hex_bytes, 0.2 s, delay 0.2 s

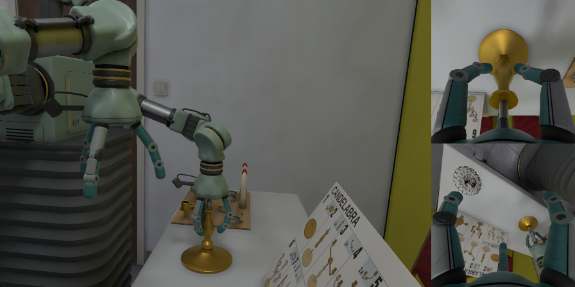R -169 156 535, 0 100 0, 10 0 99, 142, tips 0 -82 147, 71 41 147, -71 41 147. L -3 367 808, -1 100 0, -40 0 92, 45, tips 0 30 146, 26 -15 146, -26 -15 147. Base. Camera 464, 1 17 99, 100 -4 0

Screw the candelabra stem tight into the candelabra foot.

800800800800800800000800800800800800800800800800800800800800800800BEB8007CD8007CC81B801835827801800800800
